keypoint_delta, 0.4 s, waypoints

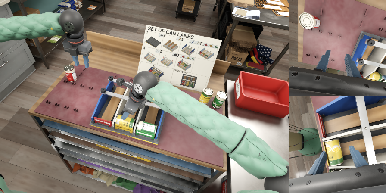R -34 641 473, -33 94 10, 27 0 96, 62. L -259 561 677, 0 100 0, 97 0 -24, 40. Camera 756, 5 75 66, 100 -7 0

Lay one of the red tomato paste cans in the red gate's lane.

R558481520531505477492505483 L462527563536488442469489407
